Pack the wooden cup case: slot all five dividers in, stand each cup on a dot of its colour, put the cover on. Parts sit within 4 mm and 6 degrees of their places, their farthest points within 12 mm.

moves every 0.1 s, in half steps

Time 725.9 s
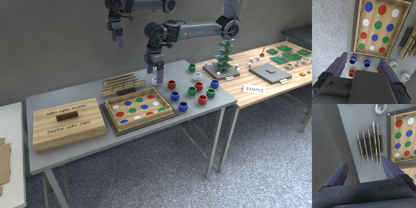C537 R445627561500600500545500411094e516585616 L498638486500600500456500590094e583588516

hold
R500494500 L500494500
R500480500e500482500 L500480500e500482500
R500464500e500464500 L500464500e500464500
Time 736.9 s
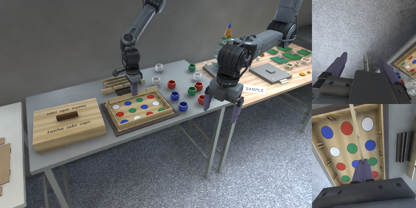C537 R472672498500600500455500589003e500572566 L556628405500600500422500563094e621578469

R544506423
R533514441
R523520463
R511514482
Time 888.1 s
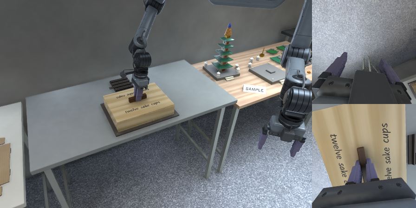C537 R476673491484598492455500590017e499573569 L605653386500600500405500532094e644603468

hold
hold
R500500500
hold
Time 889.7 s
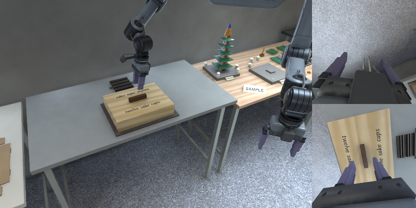C537 R477653492484598492455500590050e501571572 L605653386500600500405500532094e644603468

hold
hold
hold
hold
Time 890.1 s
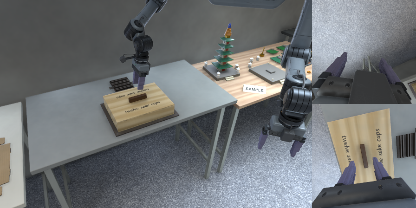C537 R477653492485599492455500590050e501571572 L605653386500600500405500532094e644603468

hold
hold
hold
hold
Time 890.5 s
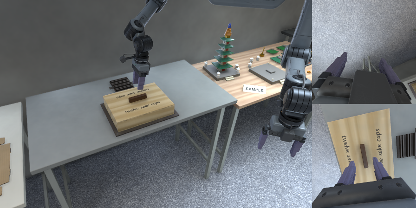C537 R477653492485599492455500590050e501571572 L605653386500600500405500532094e644603468

done
